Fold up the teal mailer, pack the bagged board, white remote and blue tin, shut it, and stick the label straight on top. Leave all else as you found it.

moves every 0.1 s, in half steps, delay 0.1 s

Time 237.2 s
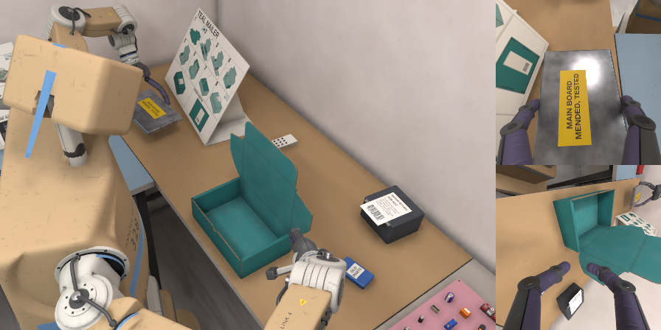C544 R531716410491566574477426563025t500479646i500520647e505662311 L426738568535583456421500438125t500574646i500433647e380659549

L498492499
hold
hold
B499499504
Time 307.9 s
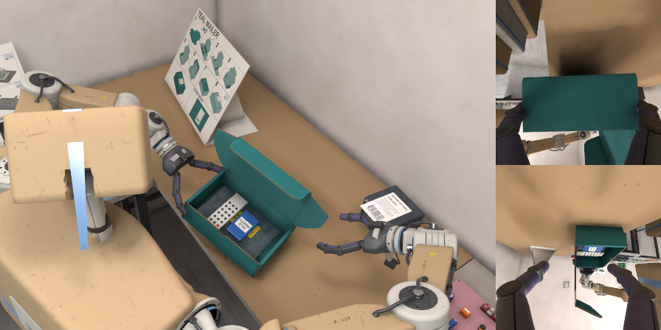C544 R556724431429547552441500419092t500446646i500554647e568672344 L480733467566554449561500579126t500586638i500418640e380673490

L513498500506498505500
L511498503506496505500
L511500501506496505500
L508500500506498505500
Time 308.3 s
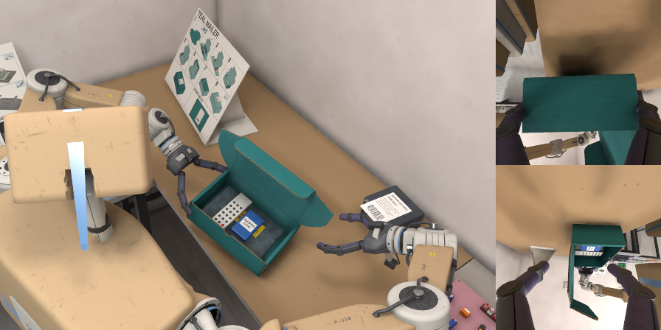C544 R556724431429547552441500419092t500446646i500554647e569672344 L482733467565558451560500580126t500586638i500418640e382672491

L506500500505498503500e517486501
L504498501e513490500
L502496499502498501500e508496500
hold
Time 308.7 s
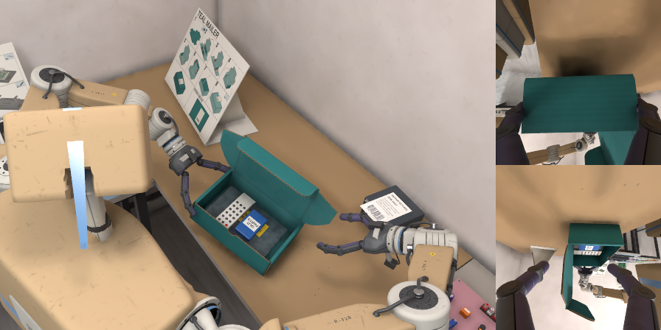C544 R557724431429547552441500419092t500446646i500554647e568671345 L484734468564561453559500581126t500586638i500418640e385670491

L498498499
hold
hold
hold
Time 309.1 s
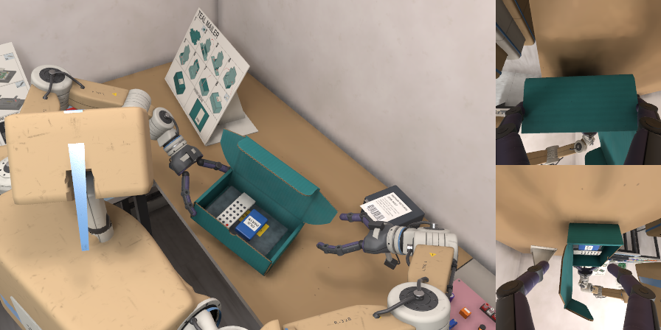C544 R556724431429547552441500419092t500446646i500554647e569672344 L484734468563562454559500581126t500586638i500418640e385670491

hold
hold
hold
R499498498
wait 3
L499502498499500496500
L504508499498500492500
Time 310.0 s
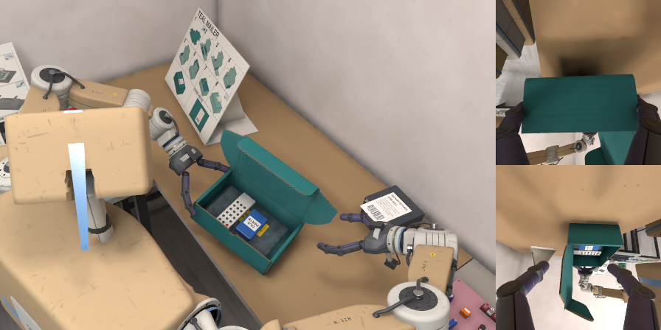C544 R557724431429547552441500419092t500446646i500554647e569672344 L484734468564561453559500581126t500586638i500418640e385671491

L506518498495500491500
L508524498495500489500
L510528499494498487500
L510526497493498485500
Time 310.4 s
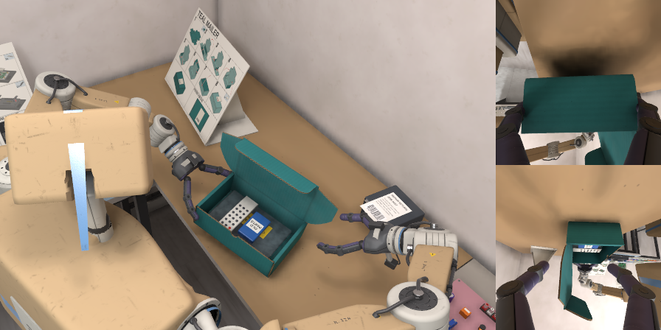C544 R557724431429547552441500419092t500446646i500554647e569672344 L486739468567555451559500580126t500586638i500418640e386675491

L508524498494498487500
L506520498495500491500
L506516498496500493500
L503514497498498494500
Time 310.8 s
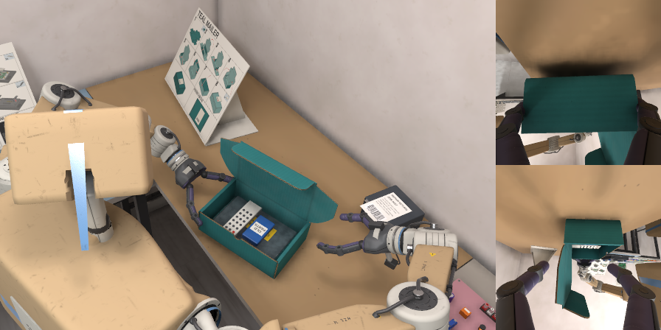C544 R557724431429548552441500419092t500446646i500554647e569672344 L488744468571548448559500580126t500586638i500418640e387682491

L503514497498498494500
L503510497
L503508497499500496500
L502502499
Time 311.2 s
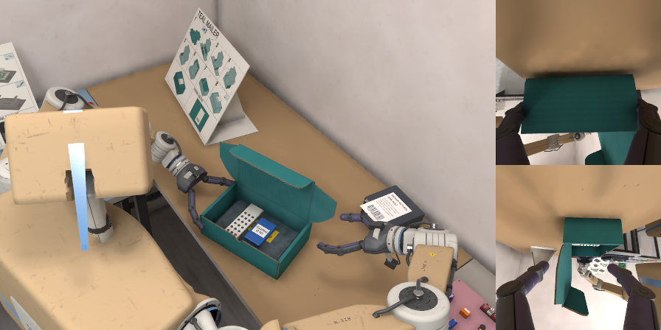C544 R557724431429547552441500419092t500446646i500554647e569672344 L489747467572544447559500581126t500586638i500418640e388686491

L499500498
hold
R497498497
hold
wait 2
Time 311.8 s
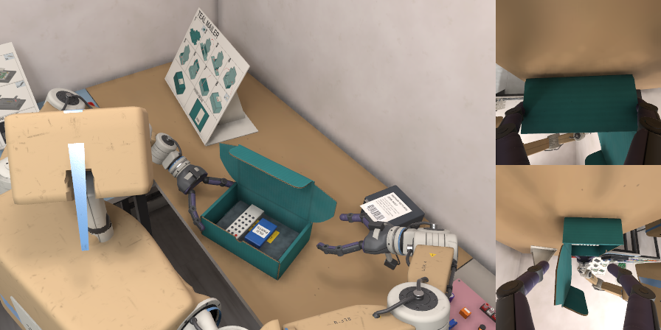C544 R557724430429547552441500419092t500446646i500554647e569672344 L489748467573544447559500581126t500586638i500418640e388686491

R481496512
R464496526502498501500
R460496525502496501500
R465498515
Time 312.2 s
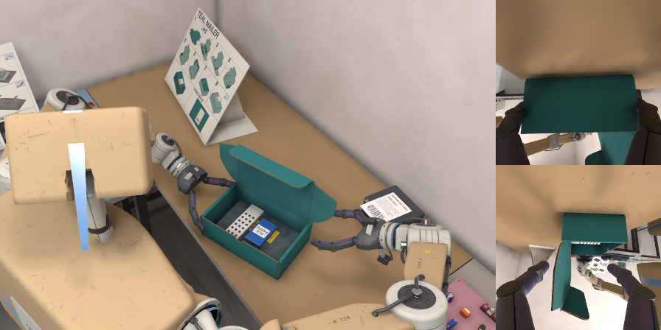C544 R551724435428547551442500418092t500446646i500554647e568673347 L489748467573544447559500581126t500586638i500418640e388686491

R464500486
R461504460500500500500
R461506453 L499496498
R461510462t500501500
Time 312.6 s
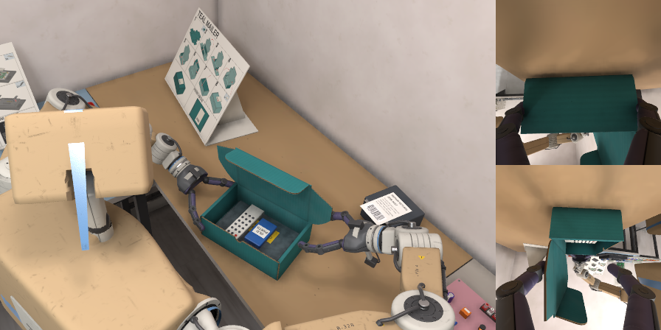C544 R545725431428547551442500419094t500444646i500554647e569673341 L489748467572544447559499580126t500586638i500418640e388686491

R458508473
R455506484498500501500t500504500
R453502498498504501500t500505500e500502494
R452500508500510500500t500506501e501502496
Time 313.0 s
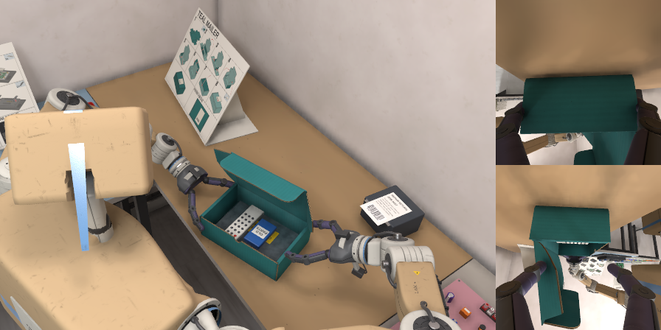C544 R537727426429547552441500419095t500442645i500554647e570675334 L489748467572544446560499580126t500586638i500418640e388686491

R452494521500518500500
R451488530500524500500t500506501
R455486537501524502500
R464486540501522502500t500505500
